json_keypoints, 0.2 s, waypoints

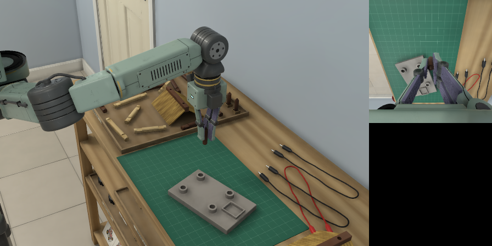R 650 -343 116, 0 0 -100, 100 1 0, 10. Base. Camera 159 -1139 779, 39 73 -56, 88 -47 1
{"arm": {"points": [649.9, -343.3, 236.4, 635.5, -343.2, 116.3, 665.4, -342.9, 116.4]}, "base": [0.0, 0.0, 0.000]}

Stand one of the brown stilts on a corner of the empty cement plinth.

{"arm": {"points": [613.0, -395.2, 213.1, 602.7, -395.4, 93.1, 623.0, -395.2, 93.1]}, "base": [-0.4, 0.0, 0.000]}
